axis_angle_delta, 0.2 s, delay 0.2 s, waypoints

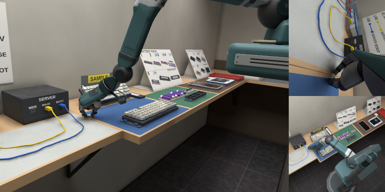R 637 240 835, 42 -27 -87, 55 84 1, 4, tips 14 32 125, 16 60 126, 7 43 72. Camera -23 775 1138, 56 -79 -25, -80 -59 6

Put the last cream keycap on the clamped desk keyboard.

position: 0.0 -0.2 -0.1; rotation: 0.45 0.55 -0.70 17.0; gripper: 0.0; thumb: 0.1 0.3 -0.1; index: 0.0 -0.3 -0.1; middle: 0.0 0.0 0.0
